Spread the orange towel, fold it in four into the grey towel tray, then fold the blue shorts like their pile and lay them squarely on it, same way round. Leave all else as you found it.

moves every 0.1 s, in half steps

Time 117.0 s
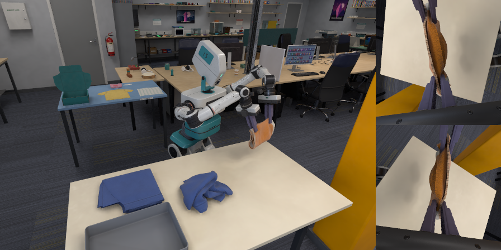C527 R601657535538592503565475428012e510628516 L630656562506596472435525572011e632597655

R506498489498488498500 L499498504500488500500
L498498502500494500500
R500500498
R500500500500498500500
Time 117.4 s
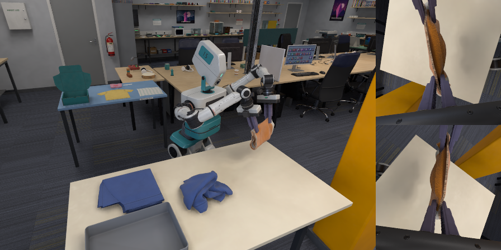C527 R602657534539592504568474431012e510629516 L629656562508596472432525569011e631596656

hold
hold
hold
B500500497
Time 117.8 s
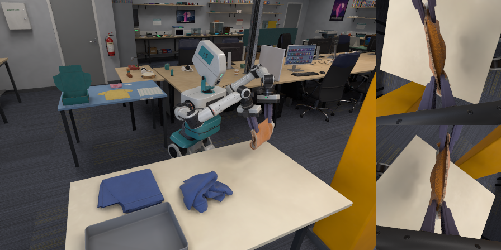C527 R602657534539592505568475432012e510629516 L629656562508596472432525569011e631596656

B500500492
B500500486
B500500481
B500500476
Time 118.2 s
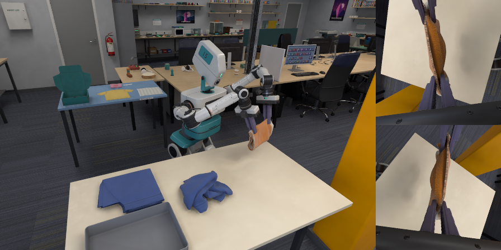C527 R598657531539592503566475430012e505629517 L627656559507596472434525571011e631596651

R498500498 B500500470
B500500464
B500500460
L500500500 B500500455
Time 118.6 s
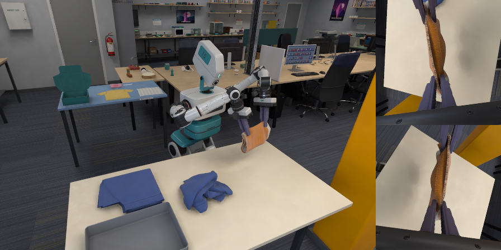C527 R585657524539592499558475423012e492629519 L617656548504596471442525578011e632596640

B500500450
B500500446
L498500498 B500500442
B500500438
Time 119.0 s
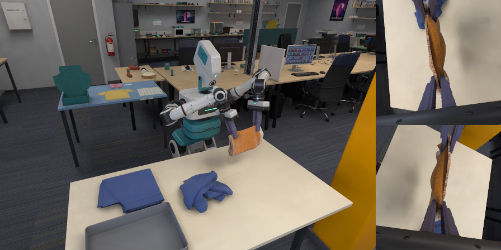C527 R565657515538592493545474415012e472629527 L600656534499596471456525586011e630596622

R498500498500504500500 B500500434
B500500430
B500500427
B500500425
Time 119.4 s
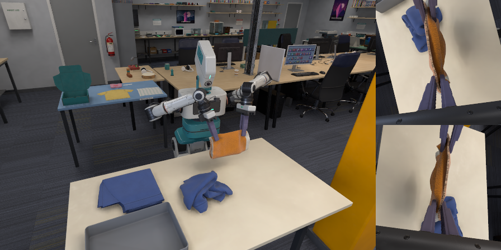C527 R541657510536592485528474407012e449629540 L579656521494596472473525593011e624596600

B500500423
B500500421
B500500419
B500500418
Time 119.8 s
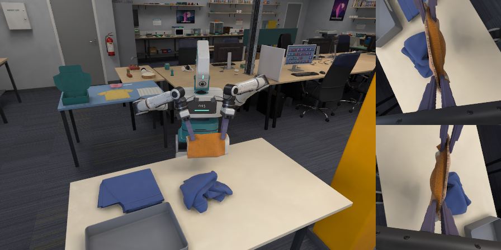C527 R505657510531592476501474403012e427629562 L545656511486596475499525597011e611596577

B500500417
B500500416
B500500416
B500500416
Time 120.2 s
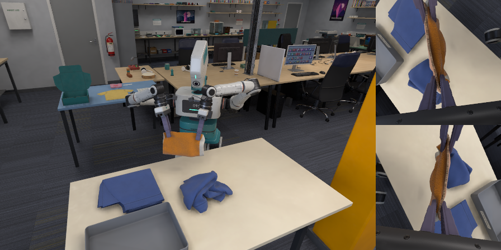C527 R472657520524592469476474406012e410629590 L511656510480596479524525594011e592596557

B500500417
L500498500498502500490 B500500418
B500500419
B500500421
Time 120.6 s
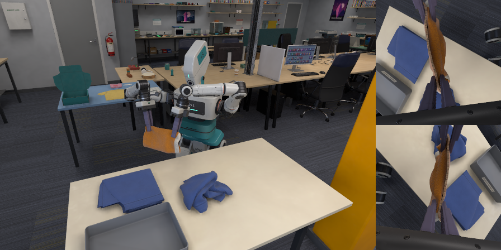C527 R443657537515592464453474415012e401629620 L478656518476596485547526584010e569596542

B500500423
B500500425
B500500428
B500500431
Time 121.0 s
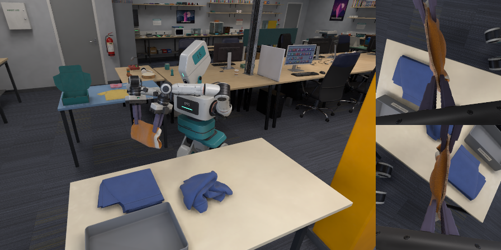C527 R424657556507592462437474427012e400629649 L454656530473596490563526573009e545596535

B500500435
B500500438
B500500442
B500500447
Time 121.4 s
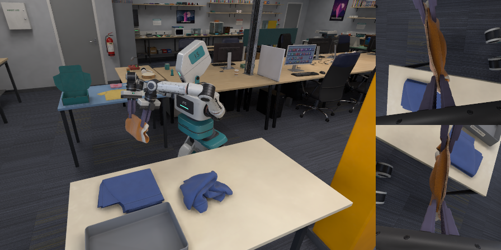C527 R408657580499592461422474442012e404629673 L432656548471596496578526557009e524596533

L502500500 B500500451
B500500455
B500500460
R500498498 B500500466
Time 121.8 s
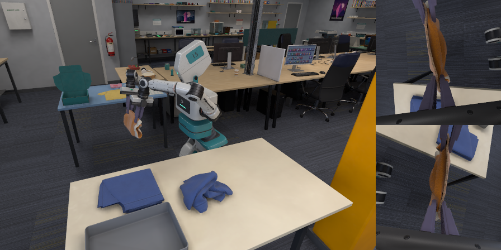C527 R401657597493592462415474454011e410629690 L420656562471596500585526546009e509596534

L500500498 B500500471
R502500498 B500500476
B500500482
L502500498 B500500488
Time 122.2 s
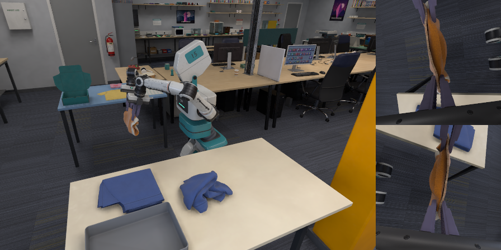C527 R398657606490592462412474460011e414629698 L414656570471596502588526539009e501596536

B500500493
B501500497
B506500500
B513500500
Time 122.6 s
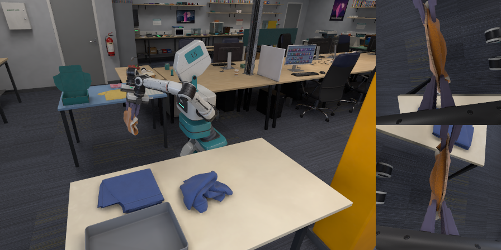C527 R397657608490592462411474462011e414629699 L413656571471596503589526538009e499596535

R498502498500502498500 B522500500
B530500500
B537500500
B543500500
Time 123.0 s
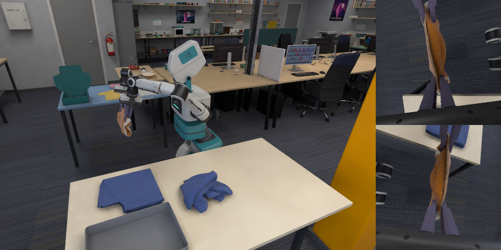C527 R385657603490592462411475462011e403629694 L401656566471596503589526538009e488596530

B549500500
B554500500
B559500500
B563500500
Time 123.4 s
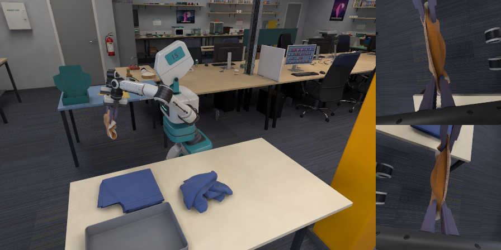C527 R363657593490592462411475462011e381629685 L380656557471596503589526538009e466596521

B566500500
B568500499
B569500499
B569500500
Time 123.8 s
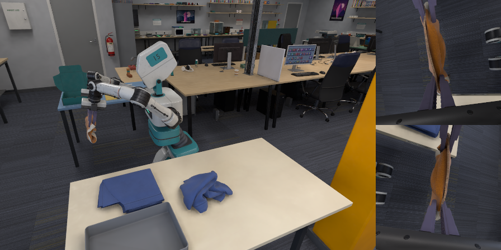C527 R339657583490592462411475462011e353629673 L355656546471596503589526538009e438596509

B569500500
R500498500 B568500500
B565500500
B561500500
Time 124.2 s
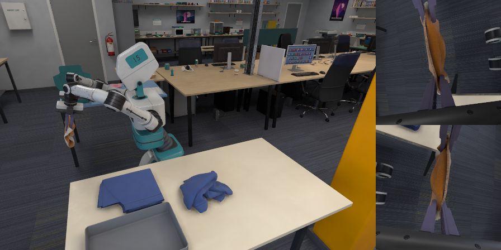C527 R308657570490592462411475462011e325629661 L324656533471596503589526538009e410596497

B557500500
B552500500
B547500500
B541500500
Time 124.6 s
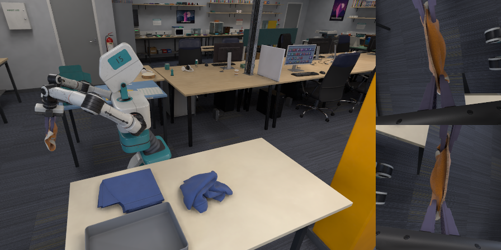C527 R286657560490592462411475462011e304629652 L302656524471596503589526538009e388596488

B534500500
B526500500
L502498502 B518500500
B511500500
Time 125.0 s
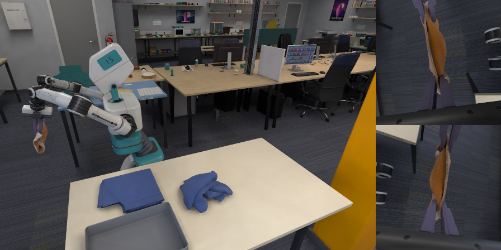C527 R275657556490592462411475462011e292629647 L291656519471596503589526538009e377596483

hold
B501500504
B501500511
B502500519
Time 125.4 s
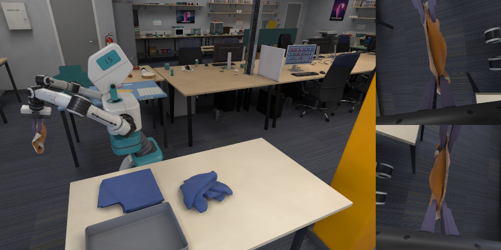C527 R274657553491592462412475461011e290629645 L291656517471596502588526539009e378596482

B503500525
B504500531
R502500498 B505500537
L502500498 B506500544
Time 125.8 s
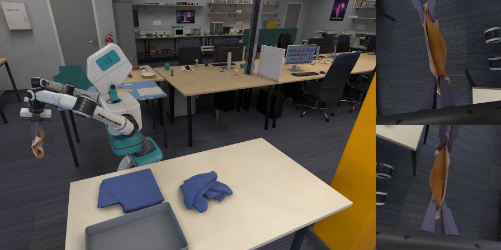C527 R276657541494592461415475453011e284629634 L296656506471596500585526547009e386596480

R502500498500498500500 B507500550
L500500498500498500500 B507500555
R500500500 B507501559
B508501564
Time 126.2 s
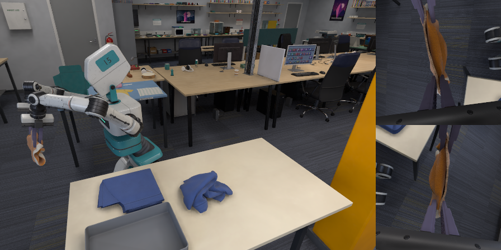C527 R283657519501592461424475439011e275629612 L309656488472596495576526560009e402596478

L502500500 B509501568
R500500500498496502500 B509500572
L502498500500498500500 B509500575
R502500500500498500500 B510501578
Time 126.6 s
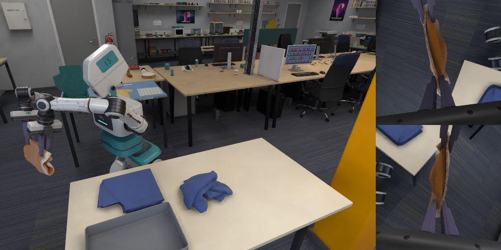C527 R295657496508592462438474426011e269629582 L326656471473596489563526574009e423596478

B510501580
B510501581
L500500500500498500500 B510501582
B511501583
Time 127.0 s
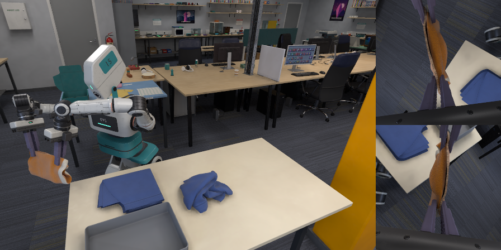C527 R321657468519592466462475411011e271629546 L358656452477596482539526588009e445596485

B511500583
B510500582
B510501580
B510501578
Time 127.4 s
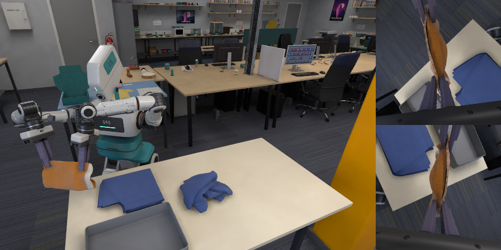C527 R346657451526592471482475405011e282629512 L385656444482596477518526595009e466596497

B509501576
B509501573
B509501569
B508500565
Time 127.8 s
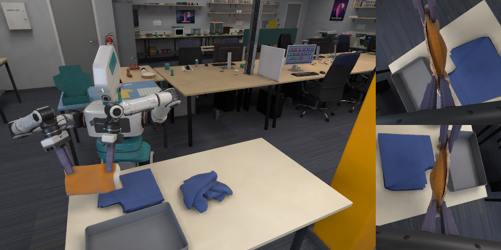C527 R376657440532592478505475403011e298629485 L415656442487596474496526596009e481596512

R498498500 L498500500 B507500561
B507500556
B507500550
B506500545
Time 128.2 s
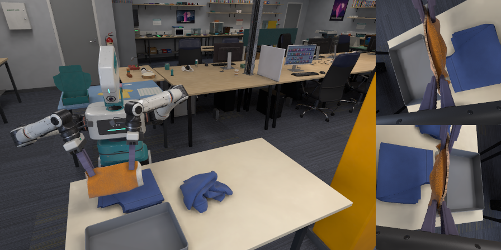C527 R400657436535592484522475406011e315629467 L439656445492596472478526594008e490596525

B505501539
B504501533
B503500526
R498500500 B502500520
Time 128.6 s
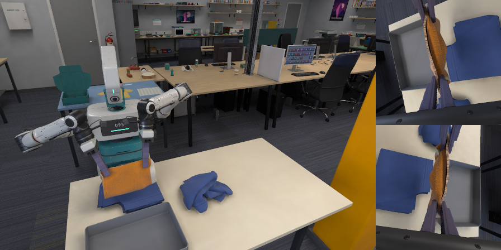C527 R417657436537592488534475409011e326629458 L454656450496596471467526591008e494596534

L498498498 B502500513
R498500498 L498500498 B501500506
R498500498500500500500
hold
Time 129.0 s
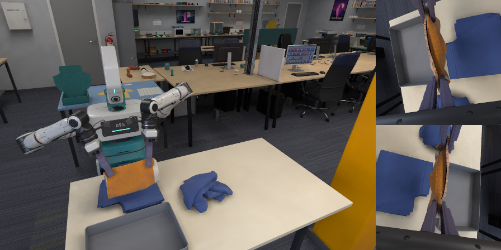C527 R419657436537592489536475410011e329629456 L456656451497596471465526590008e495596536

hold
hold
hold
hold
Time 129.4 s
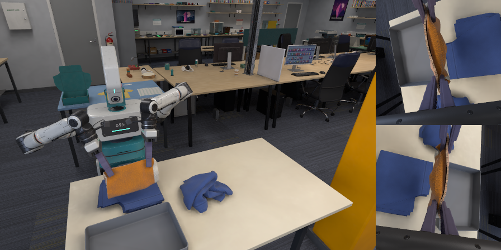C527 R419657436537592489535475410011e328629456 L456656451497596471465526590008e495596536

hold
hold
hold
hold
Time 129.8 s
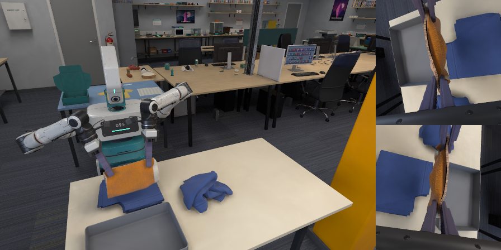C527 R419657436537592489535475410011e328629456 L456656451497596471465526590008e495596536

R502500491498498500500 L502500491498498500500
R504500479496498499500 L504500481496498499500
R507502466493498497500 L508502468495498497500
R510502457491500498500 L510502457491498498500
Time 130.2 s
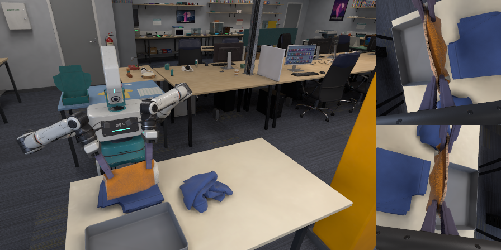C527 R420657432538591487536472411011e329629456 L458656447498595469465528589008e494597534

R514504448489500498500 L512504449489498496500
R515504444487498497500 L515504444489498496500
R515506442487498497500 L515506442487498497500
R515508442487500495500 L515508444487498495500
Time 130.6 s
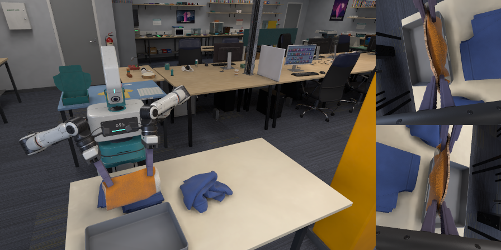C527 R423658420540590480536465413011e333630455 L460658435500593462465535587008e491599529

R515508444487500495500 L514510446487498495500
R514510446487500497500 L514512446487498495500
R514512448485500497500 L514512448487498495500
R514512450485498495500 L514512450487498497500
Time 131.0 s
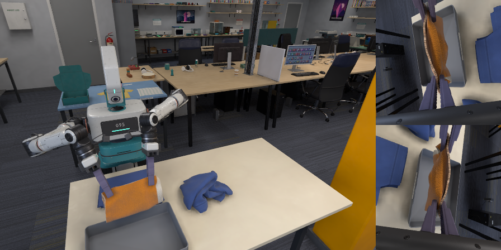C527 R426660409542587474535458416011e335632455 L463660425504589455465543583008e488602524

R512512451487498495500 L512512451487500497500
R512514451487500497500 L512516451489500494500
R514518450487502497500 L514520450489498494500
R516522450489502496500 L514524450489498494500
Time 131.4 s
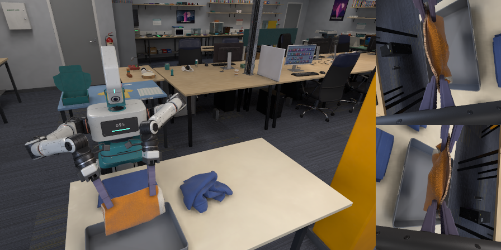C527 R429664397544582465534448421010e338635454 L466664412508585448466551579008e486607518

R514528450489502496500 L516528450489500494500
R515534452487500497500 L514532450489500494500
R515536452487500497500 L513536454489498496500
R512538457489502496500 L512538459489498494500
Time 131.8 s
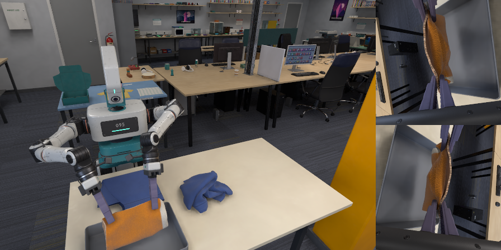C527 R433671386546579459532442425010e341639454 L469671402511581442468558575008e483613513

R509540465489502496500 L511540463489500494500
R509544472489502498500 L506542470489500496500
R506546478491500498500 L506546478491500496500
R503548487493500497500 L503548487
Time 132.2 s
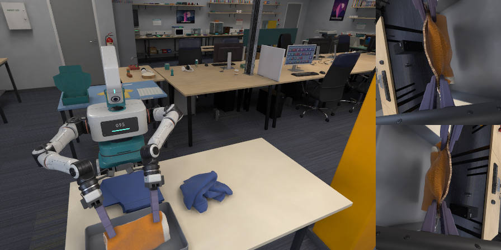C527 R435681379546575453531437429010e342645453 L471681395514576437470564571008e482619509

R500550490 L500552492496500499500
R499554494 L501554494e506530491
R496554503500502502500 L496552503502500502500
R493550514505502505500 L493550514509500502500
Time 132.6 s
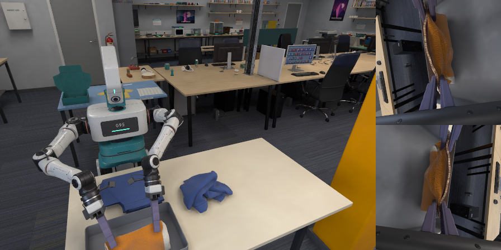C527 R434693378546575452530436429010e341651453 L471693394513576437469564570008e482625507

R489546527509502506500 L490546529511500502500
R485546538512504510500 L485546538515498503500
R482544542517504513500 L484544540520498506500
R482542540521502512500 L482542540522500508500
